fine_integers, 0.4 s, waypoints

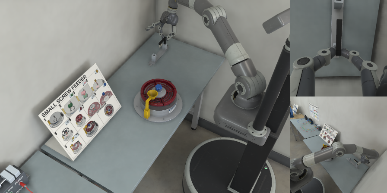R 710 -289 105, 6 26 -96, 100 1 7, 9, tips 0 -18 176, 30 124 157, 0 14 178, -30 124 158. Base. Camera -129 1231 1415, 37 -57 -74, -84 -55 0
71012,-28941,10526,-20870,-21293,-3453,853,0,-1824,17569,3034,12412,15710,0,1360,17802,-3034,12393,15750,0,0,0

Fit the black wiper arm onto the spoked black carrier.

71012,-28941,12526,-20989,-21178,-3504,0,0,476,16469,3034,11163,16695,0,-2075,15921,-3034,11130,16748,1,-1,2
